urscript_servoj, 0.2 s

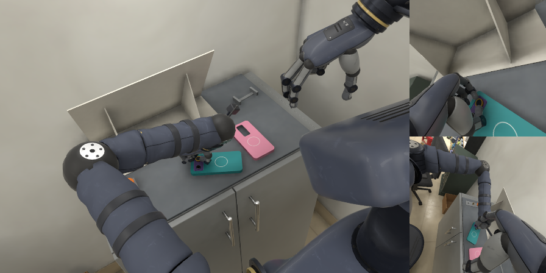R joints 115 41 -53 115 -58 91 -157, 305 -80 368, 0 -1 -100, 37 93 -1, 77, tips 15 1 124, 24 93 125, 6 93 126, -10 40 66, -22 39 59. L joints 104 23 -115 104 65 -87 122, 549 113 19, 0 0 -100, -79 -62 0, 6, tips 17 -32 106, 18 -60 108, 6 -45 64, -10 -42 57, -22 -41 52. Torso joints 656. Base. Camera -39 222 739, 67 -16 -72, -35 -93 -12
servoj([2.0129, 0.7145, -0.9199, 2.0121, -1.0141, 1.5852, -2.7374]) # right
rq_move(50) # right
set_thumb([0.015, 0.001, 0.124]) # right
set_index([0.024, 0.093, 0.125]) # right
set_middle([0.006, 0.093, 0.126]) # right
set_ring([-0.010, 0.040, 0.066]) # right
set_little([-0.022, 0.039, 0.059]) # right
servoj([1.8132, 0.4073, -1.9997, 1.8223, 1.1354, -1.5137, 2.1345]) # left
rq_move(240) # left
set_thumb([0.017, -0.032, 0.106]) # left
set_index([0.018, -0.060, 0.108]) # left
set_middle([0.006, -0.045, 0.064]) # left
set_ring([-0.010, -0.042, 0.057]) # left
set_little([-0.022, -0.041, 0.052]) # left
set_torso([0.656])
set_base([0.000, 0.000, 0.0000])

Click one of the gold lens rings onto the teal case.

servoj([2.0097, 0.7130, -0.9225, 2.0062, -1.0170, 1.5860, -2.7428]) # right
set_index([0.024, 0.092, 0.125]) # right
set_middle([0.006, 0.092, 0.126]) # right
set_little([-0.021, 0.039, 0.059]) # right
servoj([1.7988, 0.4027, -2.0077, 1.8136, 1.1267, -1.5050, 2.1373]) # left
rq_move(255) # left
set_thumb([0.018, -0.038, 0.103]) # left
set_index([0.019, -0.053, 0.105]) # left
set_ring([-0.010, -0.043, 0.057]) # left
set_little([-0.022, -0.041, 0.051]) # left
set_base([0.000, 0.000, 0.0001])
